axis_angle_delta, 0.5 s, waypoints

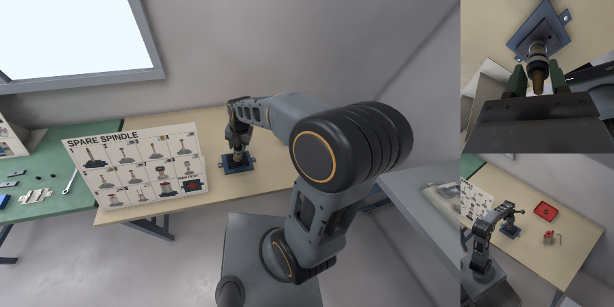R 415 177 131, 0 0 -100, -25 -97 0, 42. Base. Head 5 54. Camera 13 173 633, 58 5 -81, 9 -100 0

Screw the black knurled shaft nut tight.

position: -0.1 0.0 0.0; rotation: -0.01 0.00 1.00 28.8; gripper: 2.5
base: 0.0 0.0 0.0
